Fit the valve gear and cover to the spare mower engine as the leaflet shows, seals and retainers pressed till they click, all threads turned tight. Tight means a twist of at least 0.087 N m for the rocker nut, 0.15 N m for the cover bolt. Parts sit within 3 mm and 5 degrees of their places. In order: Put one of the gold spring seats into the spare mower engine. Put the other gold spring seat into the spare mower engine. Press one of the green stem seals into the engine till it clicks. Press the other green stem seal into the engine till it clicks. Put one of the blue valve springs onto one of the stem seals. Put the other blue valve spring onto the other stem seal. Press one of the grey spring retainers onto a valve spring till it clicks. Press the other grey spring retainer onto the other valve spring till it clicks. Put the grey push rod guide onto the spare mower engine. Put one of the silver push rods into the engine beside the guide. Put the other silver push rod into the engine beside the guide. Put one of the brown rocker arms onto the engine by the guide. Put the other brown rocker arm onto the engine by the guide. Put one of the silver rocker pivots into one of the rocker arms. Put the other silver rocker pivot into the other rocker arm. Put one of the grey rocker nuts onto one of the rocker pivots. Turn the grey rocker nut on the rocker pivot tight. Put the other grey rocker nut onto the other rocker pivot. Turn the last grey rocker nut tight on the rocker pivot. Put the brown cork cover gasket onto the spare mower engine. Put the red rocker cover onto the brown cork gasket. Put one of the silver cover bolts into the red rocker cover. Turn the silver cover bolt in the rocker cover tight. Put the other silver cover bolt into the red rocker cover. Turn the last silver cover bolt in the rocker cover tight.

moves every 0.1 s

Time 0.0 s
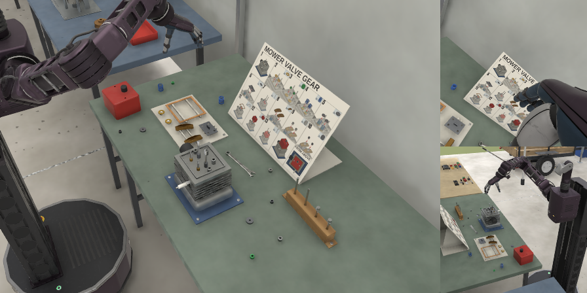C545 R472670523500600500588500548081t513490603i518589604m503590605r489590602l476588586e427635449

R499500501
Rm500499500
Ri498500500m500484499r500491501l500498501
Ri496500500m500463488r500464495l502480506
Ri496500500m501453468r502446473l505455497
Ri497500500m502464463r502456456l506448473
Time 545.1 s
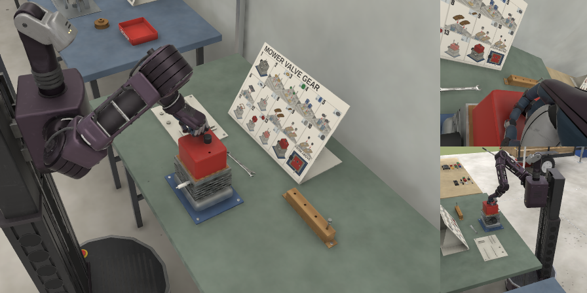C545 R482719483500600500596500472003t514528590i517548592m506538553r492535547l482535543e473631437

R499499501500562499500
R499499501500562500500
R499500501500562500500i500493496r499501500e494508529
R499500502500562500500t503509496e487503530
R499499502500555500500t502506498i501496498r500501500e485500527
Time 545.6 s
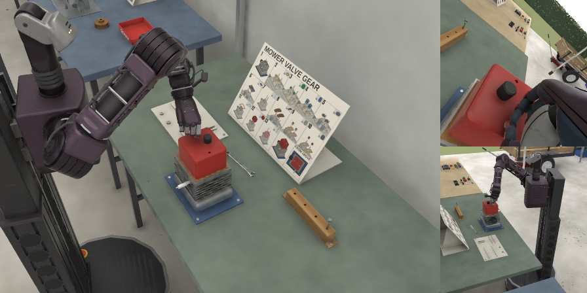C545 R481719483501600500525500403002t514528590i516546591m506538553r491536547l482535543e467632455

R499499502500534500500t501502500i501499500r501500500
Rt500498500i501501500r501499500
Rt500496500i500503499r500499500
R500500501t500496499i500504499
Rt500497500
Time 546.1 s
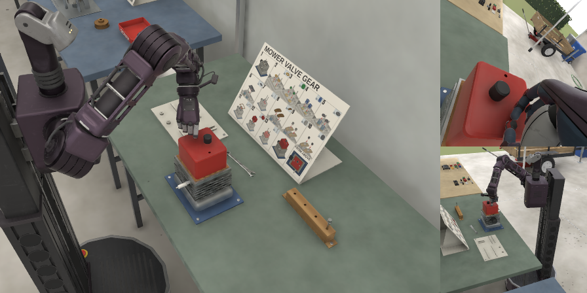C545 R482718483500600500505500400008t514524590i516550591m506538553r492535547l482535543e465632459

Rt500501500i499504500m500499503r500500501l500499501
Rt500501501i499503501m500499506r500499505l500498504
R499500500500493500500m500498506l500499503
R500500499500473501500m500500505l501498503e506499488
R500500499500453501500i499501500m500500504r500500502l501500504e513500477
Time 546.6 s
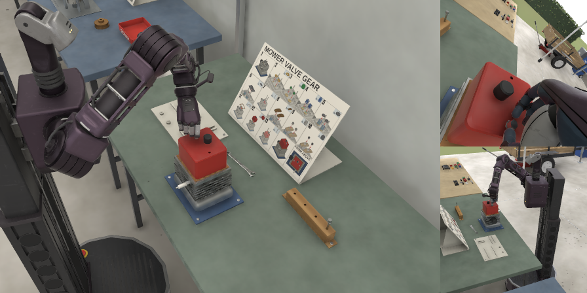C545 R482719483500600500527500404008t514525591i515553592m506536560r492534552l482533546e465632457

R500500499500443500500r500500502e517501470
R500500500501440499500e507493473
R501499501500440499500r500500502l500500501e497485475
R502499502500440500500
R503501501499440501500e511498457
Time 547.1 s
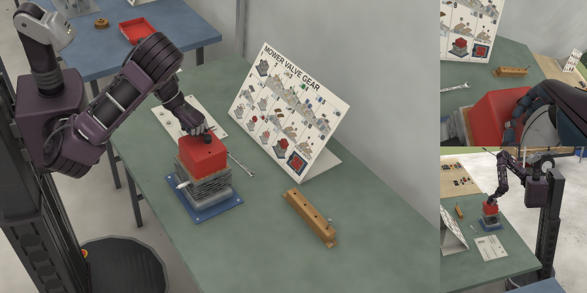C545 R482719483500600500596500471008t514525591i515554591m506536562r492534555l482533550e468628444

R502501500500440501500r500500501e525514441
R501500500501440500500
R500500501501440500500
R500500502500440500500e511523437
R499500502500442500500e510529440
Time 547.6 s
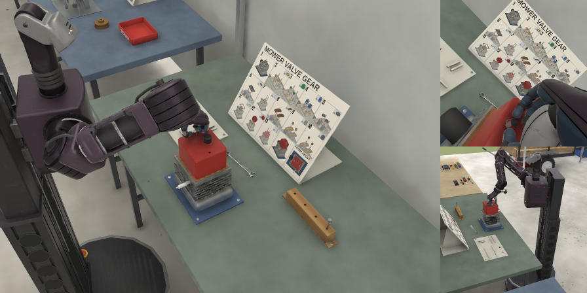C545 R482719483500600499581501559009t514525591i515554592m506536562r492534555l482533550e477636416

R501500501500448500500
R500500501500455501500e496502479
R500500502500460501500
R500499503501466500500e498498497
R502498503501471499500e509522486
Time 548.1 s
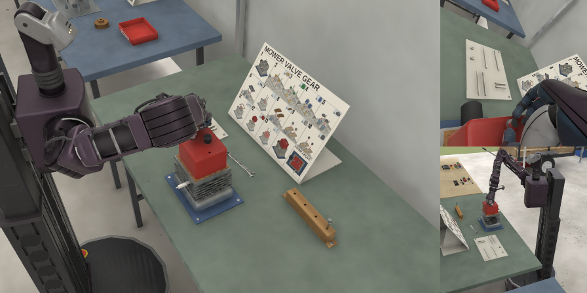C545 R482719484500600500514500599009t514525591i515554592m506536562r492534555l482533550e476638406

R501499502501472500500e518545478
R500500500500473500500e518550480
R499500500500481500500
R498500501500491500500
hold
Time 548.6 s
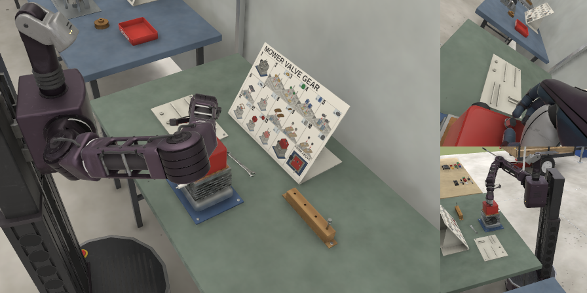C545 R483718484500600500483500599009t514525591i515554592m506536562r492534555l482533550e483654399

hold
hold
hold
R499500501500494500500
R498501501500489500500t501505500i501495500
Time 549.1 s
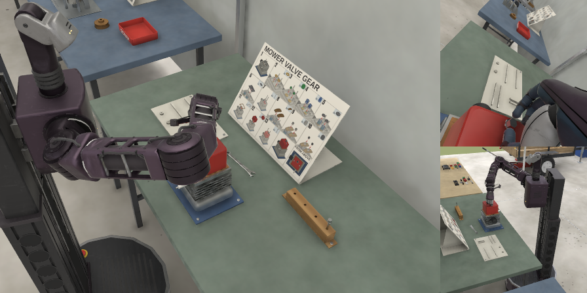C545 R483719484500600500479500598008t514525591i515554592m506536562r492534555l482533550e483655399

R499501501500490500500
Ri500495500
Ri500495500
Rt500497499i500499500
Rt500500498i501497498r500500499
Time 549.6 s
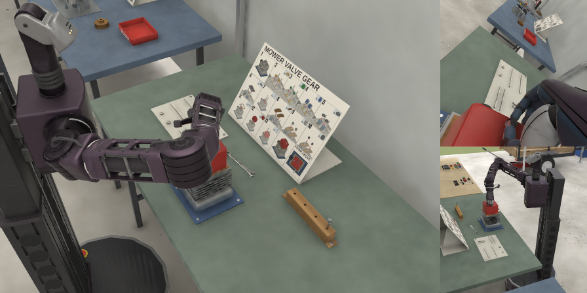C545 R483719484500600500472500596003t515527591i515549592m506536562r492534555l482533550e484658399

Rt500505496i501494496m500500497r500500497l500500498
Rt501507496i502492495
R499500500500502499500l501500498
R499500500500513499500t501507498i502491496m500500497r500500498l501500498
R499500500499526499500r500500498e488465504
R499500499499533500500m500500497r500500498l500500498e483451513
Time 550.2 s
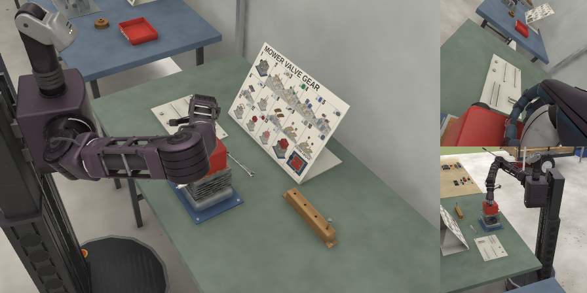C545 R483719484501600500489500599002t514529589i517548592m506537557r492534551l483533547e482653399

R499500499500533500500i500491495m500500497r500500498l500500498e485460513
R498500499500532501500r500500498e495488503
R499500499500532500500e505513495
R499500499500536500500m500501498r499501498l500501499
R499500499501544499500
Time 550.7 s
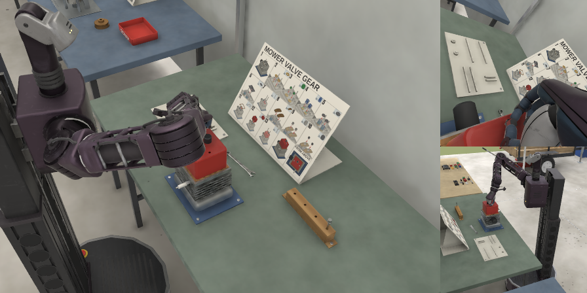C545 R483719484500600499543501590001t515529590i515548592m506537554r492534549l482533544e480647401

R499500499501552499500
R498500500501555499500e505488545
R498500500500556500500r500501499l500501499e494470560
R498500500500556500500e481457570
R498499500499556499500e474461568
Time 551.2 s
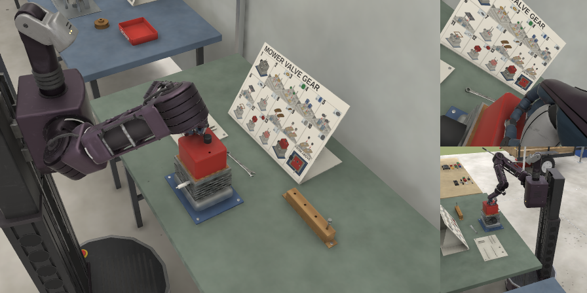C545 R483719483499600500597501523002t515529590i515548592m506538553r492535547l482535543e480639423

R498499500499556499500e469468565
R499499500500556499500e468477558
R499499501500556499500
R499499501500556500500
R499500501500555500500e499510525
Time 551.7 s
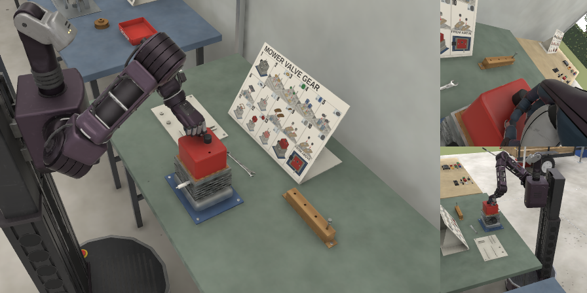C545 R482719483500600500576500435002t514528590i516547591m506538553r492535547l482535543e469631448

R499500501500556500500e493506526
R499500502500556500500e487502527
R499500502501549500500t501505498i501496498e487500522
R500500502501529500500t500501500i500499500
R501500501501511500500t500498500i500502500
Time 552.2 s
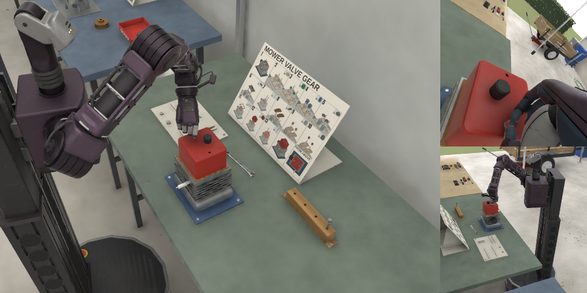C545 R481719483500600500506500400002t514528590i516547592m506538553r492535547l482535543e465632459

Rt500496500i499504500
R500500501t501495500
hold
Rt501500500i500503500m500499503r500499502l500500501
Rt500502500m500500505r500499505l500500503
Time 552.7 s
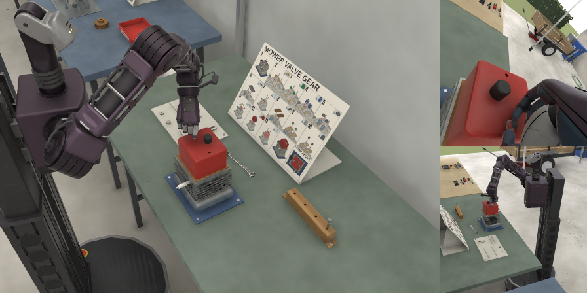C545 R482719483500600500505500400009t514523591i515551592m506537553r492535548l482535543e465632459

R499500499499491500500t500502500i500502500m500500505l500499503
R500500499499471500500m500500505l501498504e506499488
R500500499499452500500m500500504r500500502l500499503e514501477
R500499499500441500500i500501500m500499504e518501469
R500499500500439500500r500500502e505491473
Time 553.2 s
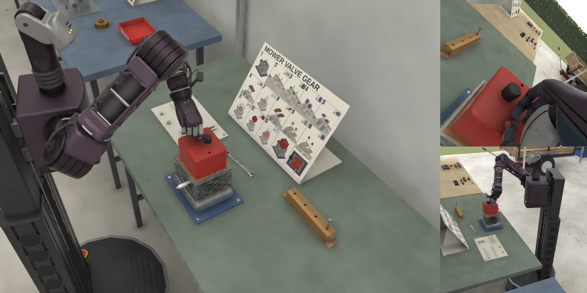C545 R482719483500600499556499417008t514525591i515553592m506537561r492534553l482534548e469632451

R501499501500441500500l500500501e495484476
R502500502500440500500r500500502
R503501501500439501500e512499455
R502501501500439501500e526516440
R501500500500440500500
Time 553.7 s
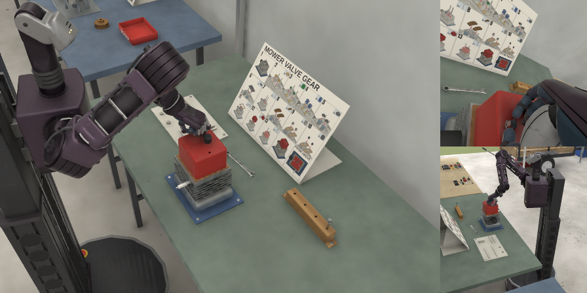C545 R482719483500600499600500504008t514525591i515554592m506536562r492534555l481534549e473630433

R501500501500440500500
R500500501500440500500e511522437
R499500502500442500500e509528441
R500501501500449501500
R500501501500455501500
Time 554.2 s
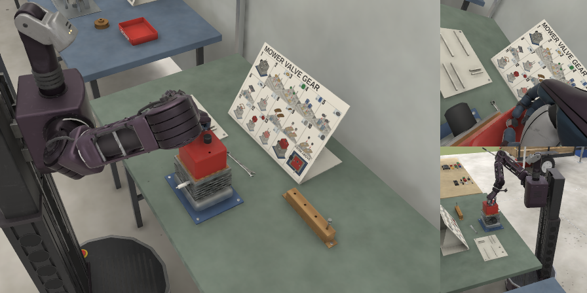C545 R482719483500600499553501585008t514525591i515554592m506536562r492534555l481534549e478640406

R500500502500460501500e491486499
R501499503501467500500e498496498
R502498503501472499500e509521487
R501500501501474500500
R499500500500474500500e519551479
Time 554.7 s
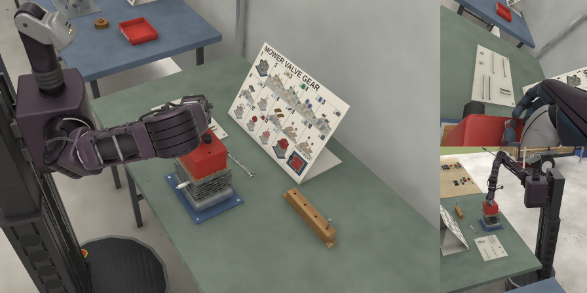C545 R483719484500600500500500600008t514525591i515554592m506536562r492534555l481534549e479645402

R499500500500481500500
R499500501
hold
hold
hold
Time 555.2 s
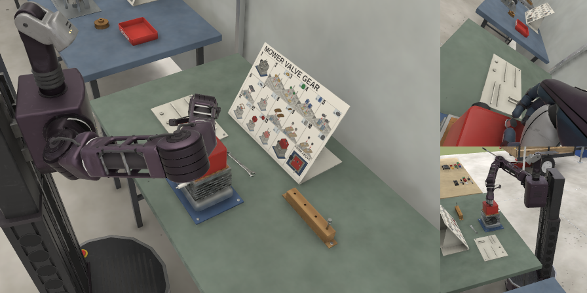C545 R483719484500600500483500599008t514525591i515554592m506536562r492534555l481534549e483654399

hold
R499500501500492500500
R499500501500486500500t500505500i500495500l501499501
R499500501500488501500
Ri500495500
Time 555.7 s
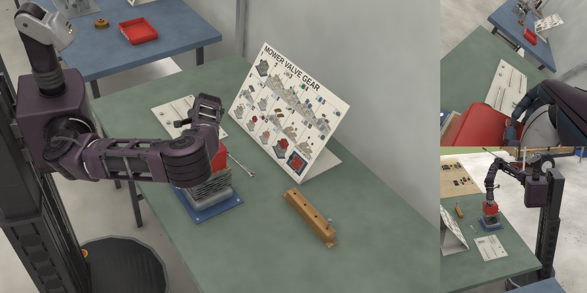C545 R483719484500600500471500596003t514528591i515551592m506536562r492534555l482533550e484658399

R499499501500499500500i501495500
R498499501t500499499i500498499
Rt501502497i501496497m500500498r500500499l500500499
Rt501506496i501493495m500500497r500500497l500500498
Rt501507496l501500498
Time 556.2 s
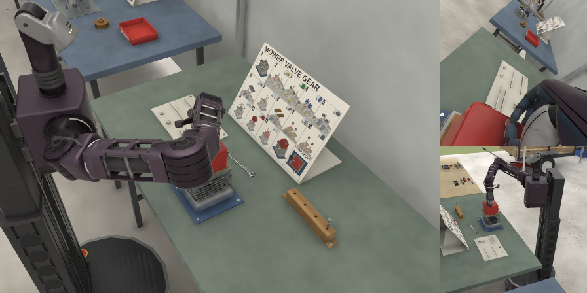C545 R483719484500600500470500595002t515529590i515549592m506536561r492534554l482533549e484659399

R499500500500502500500t501507497i502491496m500500497l501500498
R499499500500514500500m500500497r500500498l501500498
R499500500499527500500r500500498e488466504
R499500500499535499500i501491495m500500497r500500498l500500498
R499500499499534500500t501507497r500500498l500500498e483456514
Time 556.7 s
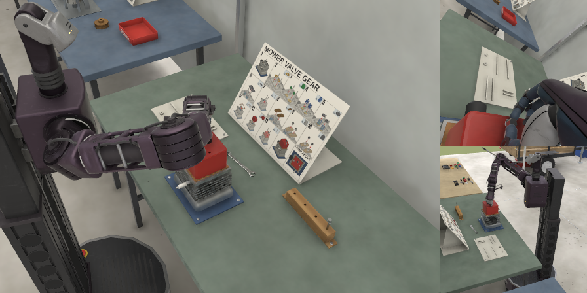C545 R483719484500600499505501600001t514529590i516549592m506536556r492534551l483533546e481648401

R498500499500532500500e493483505
R499500499500531500500m500500498r500500498l500501498e504509496
R499500499501536500500
R499499499500546499500
R499499499500553499500m500501499r500501499l500501499
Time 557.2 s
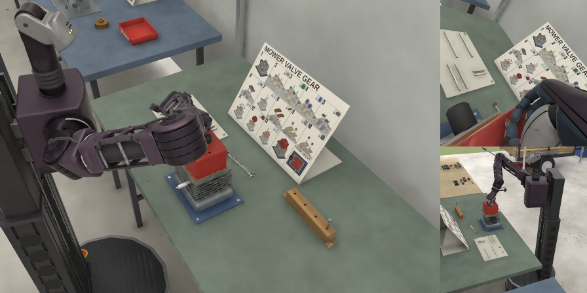C545 R483719483499600499555501583001t514529590i515549592m506536554r492534549l482534544e481647403

R499499500500556499500e505489545
R498499500501556499500e495474558
R498499501500556499500e481459568
R498499501499557499500t501507497r499501499l500501500e474460569
R498499501499557499500e469468565
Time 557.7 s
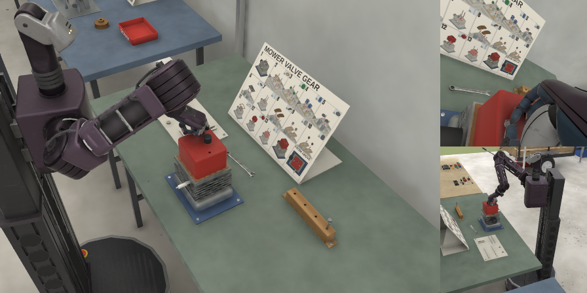C545 R482719483500600500600500495002t514529590i515548592m506537553r492535548l482535543e477635430

R499499500500556499500e470478556
R499499501500557499500
R499499501500557500500
R499500501500557500500e498510526
R499500501500557500500e492506526
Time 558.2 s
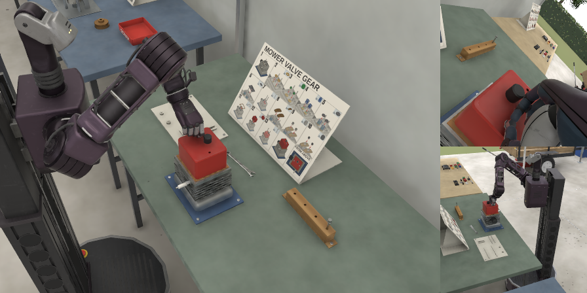C545 R482719483500600500554500416002t514528590i516547591m506537553r491536547l482535543e469632450

R499500501500557500500e487502527
R499499502500547500500t501505498i501496498e487500522
R500499502500527500500t500501500i500499500
Rt500498500i500502500
Rt500495500i499504499
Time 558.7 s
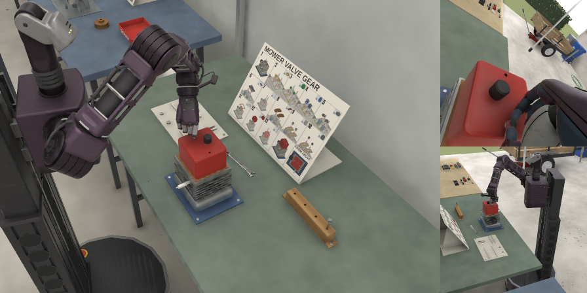C545 R482719483500600500505500400004t513527591i515548592m506537553r491536547l482535543e465632459

hold
hold
Rt501500500i500503500m500499504r500500501l500498502
Rt501501500i500503501m500499506r500499505l500499502
R499500499500490500500m500499506r500500504l501498504e502499496
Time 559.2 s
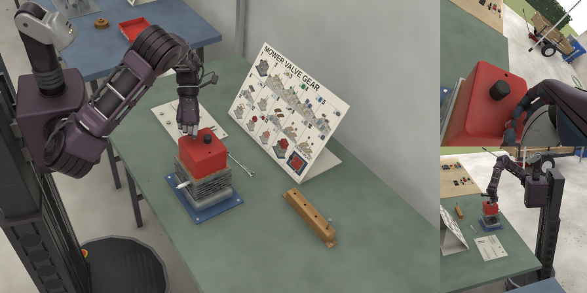C545 R482719483500600500506500400008t514524590i515553591m506536558r491535550l481534545e465632459

R500500499500469501500m499500505r500499503l500499502e508499486
R500500499500450501500r500500502e514500476
R500500500500441500500m500501502l500500501e515500471
R500500500501439499500r500500502e504491474
R501499501500440499500m500500501l501500501e496484475
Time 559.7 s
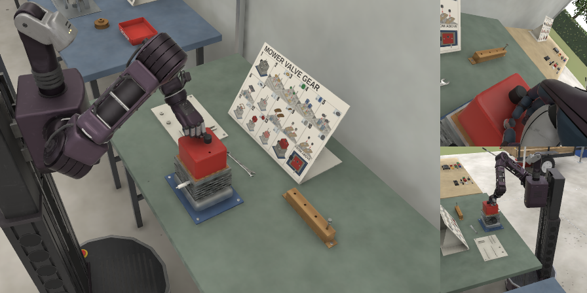C545 R481719483500600500579500439008t514524590i515552591m505537562r491535553l482533547e469631449

R503500502500440500500r500500502l501500501
R504501501499439501500l500500501e514501453
R502500500500440501500l500500501e526517439
R501500500501440500500r500499501l500500501
R500500501501441500500l500500501
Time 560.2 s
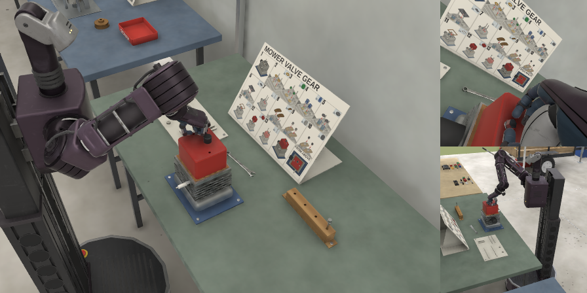C545 R483719483499600500596501527008t514525590i515554592m505536562r491534555l482533549e476633426

R500500502500440500500e510523438
R499500502500443500500l501500501e508527443
R501501501500450500500
R500501501500455501500
R500499502500460501500e491488499
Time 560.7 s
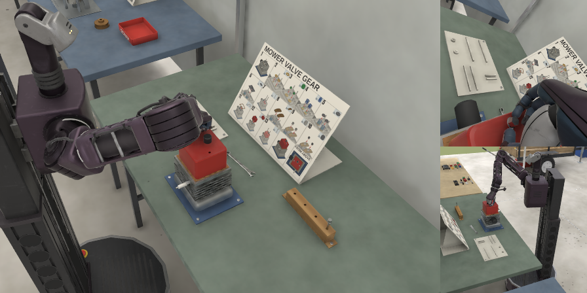C545 R482719483499600499532501595009t514524590i515554592m505536562r491534556l482533550e477639406

R501498503501467500500e500503495
R501499503501471499500e512528483
R500500501501472500500e519547478
R499500500500474500500e518550481
R499500500500483500500
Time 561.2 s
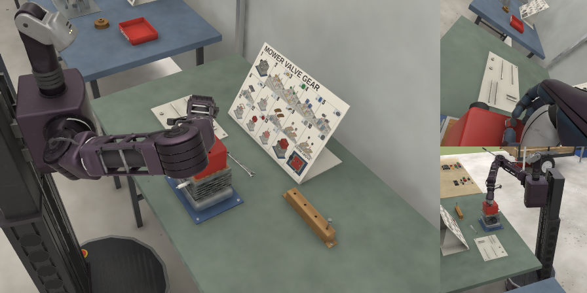C545 R483719484500600500486500599009t514524590i515554592m505536562r491534556l482533550e482652399

hold
hold
hold
hold
hold
R499499501500499500500
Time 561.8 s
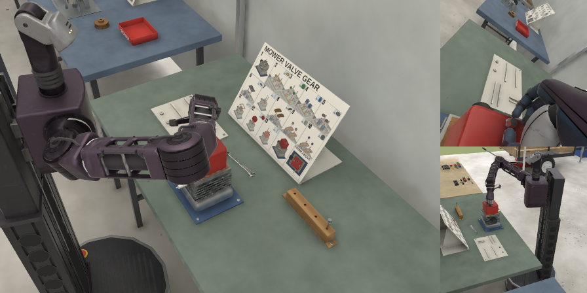C545 R483719484500600500483500599009t514524590i515554592m505536562r491534556l482533550e483655399

R499499501500491500500
R499500501500484500500
R499500501500487500500
R499500501500494500500
hold
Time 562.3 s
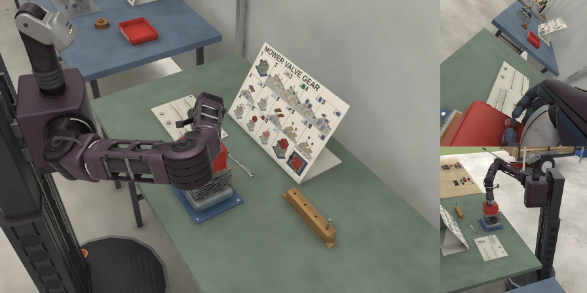C545 R483719484500600500468500595009t514524590i515554592m505536562r491534556l482533550e485659399

Rt500505500i500495500
hold
R499500501i500495500
Ri500495500
Rt500497500i500499500
Rt501500498i501496497m500500499r500500499
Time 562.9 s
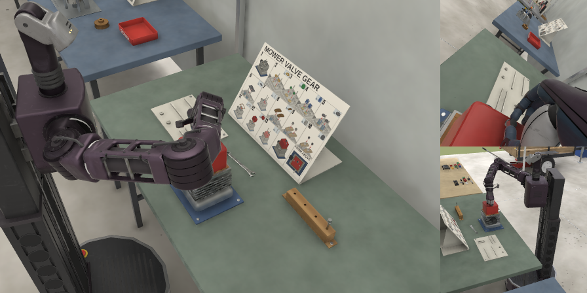C545 R483719484500600500468500595003t514527591i515549593m505536562r491534556l482533550e485660399

Rt501504497i501494496m500500498r500500497l500500498
Rt501507497i502492495m500500497
R499500500500502500500m500500497
R499500500500515500500t501507497i502491496m500500497r500500498l501500498
R499500500500529500500m500500497r500500498e487465502
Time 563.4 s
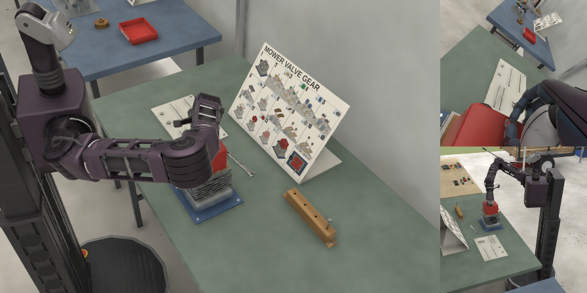C545 R483719484500600500479500598000t515529589i517548591m505536558r491534552l482533547e484658399

R500500499500537500500r500500498l501500498
R499500499500536500500m500500497r500500498l500500498e484459511
R498500499499534500500r500500498e494485504
R498500499500532500500e505511496
R499500499500539500500m500501498r500501498l500501498e512523498
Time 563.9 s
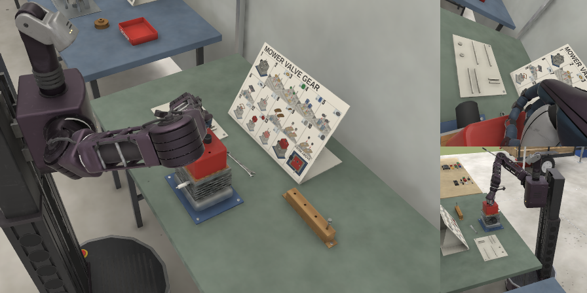C545 R483719484500600499536501593000t515529589i518547592m505536554r492533550l482533545e480646401

R499500499500548500500
R498500499501554499500
R498500500501556499500e503481549
R498500500500556500500r500501499l500501499e489459564
R498500500499556500500e475448573
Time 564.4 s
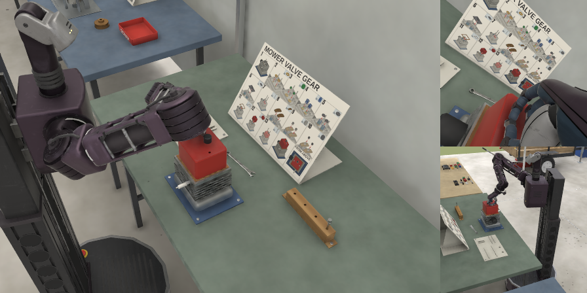C545 R483719483499600500592501538001t515529589i518547592m505537553r492534548l482534543e482643417

R498499500499557499500e469457571
R498499500500558499500e467468566
R499499500500557499500e470480557
R499499501500557499500t502507497m500501500r500501499
R499499501500558499500e497510531
